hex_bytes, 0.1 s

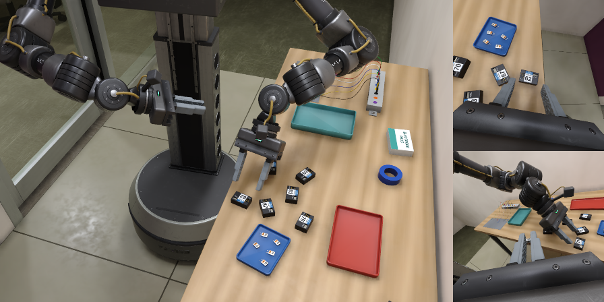R -70 607 796, 91 35 24, 22 10 -97, 10. L 48 755 691, -31 78 -54, -88 -1 48, 53. Camera 803, -1 69 73, 100 1 0

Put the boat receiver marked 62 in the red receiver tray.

800800800800800800FF67FE80481F800800800840
